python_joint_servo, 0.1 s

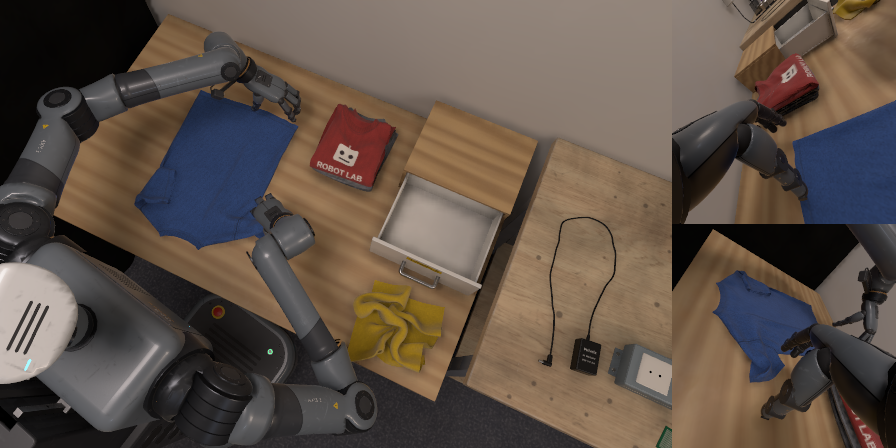R joints 19 45 -43 135 50 -70 -2, 403 -25 103, -1 1 -100, 34 94 0, 86, tips 17 -4 124, 28 98 125, 6 100 125, -17 99 121. L joints 58 50 -58 75 98 -55 -40, 668 172 94, -1 0 -100, -41 91 1, 93, tips 17 8 123, 29 -101 125, 6 -102 125, -17 -101 121. Torso joints 632. Base. Camera 221 -353 1196, 25 18 -95, 58 -81 0
right.servo_j([0.326, 0.784, -0.754, 2.354, 0.869, -1.222, -0.037])
right.gripper.move(0.086)
right.move_thumb(0.017, -0.004, 0.124)
right.move_index(0.028, 0.098, 0.125)
right.move_middle(0.006, 0.100, 0.125)
right.move_ring(-0.017, 0.099, 0.121)
left.servo_j([1.011, 0.878, -1.012, 1.314, 1.717, -0.968, -0.700])
left.gripper.move(0.093)
left.move_thumb(0.017, 0.008, 0.123)
left.move_index(0.029, -0.101, 0.125)
left.move_middle(0.006, -0.102, 0.125)
left.move_ring(-0.017, -0.101, 0.121)
torso.move(0.632)
base.move(0.000, 0.000, 0.000)

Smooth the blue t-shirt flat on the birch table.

right.servo_j([0.346, 0.783, -0.769, 2.313, 0.944, -1.190, -0.152])
right.gripper.move(0.066)
right.move_thumb(0.017, 0.008, 0.124)
right.move_index(0.027, 0.087, 0.125)
right.move_middle(0.006, 0.089, 0.125)
right.move_ring(-0.016, 0.086, 0.121)
left.servo_j([1.025, 0.844, -1.028, 1.269, 1.723, -0.978, -0.731])
left.gripper.move(0.073)
left.move_thumb(0.017, -0.002, 0.124)
left.move_index(0.027, -0.089, 0.124)
left.move_middle(0.006, -0.091, 0.124)
left.move_ring(-0.016, -0.088, 0.121)
